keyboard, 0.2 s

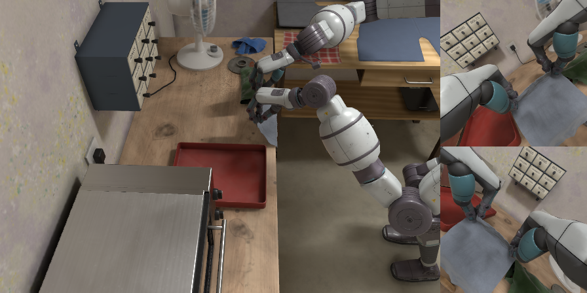R 106 922 1116, -32 95 -5, -93 -33 -17, 0, tips 19 48 153, 26 63 155, 6 62 155. L 95 920 971, -30 95 11, 89 32 -32, 0, tips 19 -50 154, 32 -62 155, 6 -63 154. Base. Camera 1855, -3 74 67, 100 4 0

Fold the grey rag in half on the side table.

R> a11 f11 w1 l1 L> a11 f11 w2 middle 0 1 -1
